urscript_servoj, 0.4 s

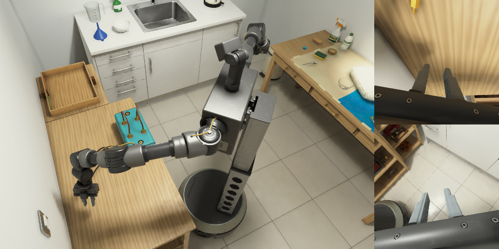R joints 15 96 -124 67 65 22 -73, 170 -776 119, 63 9 -77, 15 -99 0, 30. L joints 91 38 -134 53 -67 10 -140, 559 585 99, -12 32 -94, -93 -36 0, 30. Torso joints 830. Base. Camera -43 915 1428, 19 -59 -78, -93 -36 4
servoj([0.2685, 1.6772, -2.1709, 1.1658, 1.1385, 0.3829, -1.2688]) # right
rq_move(184) # right
servoj([1.5810, 0.6633, -2.3385, 0.9231, -1.1679, 0.1765, -2.4435]) # left
rq_move(186) # left
set_torso([0.830])
set_base([0.000, 0.000, 0.0000])

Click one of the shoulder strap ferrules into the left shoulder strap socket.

servoj([0.2664, 1.6791, -2.1778, 1.1711, 1.1481, 0.3770, -1.2711]) # right
servoj([1.5878, 0.6760, -2.3358, 0.9441, -1.1677, 0.1660, -2.4384]) # left
set_base([0.042, -0.002, -0.1124])
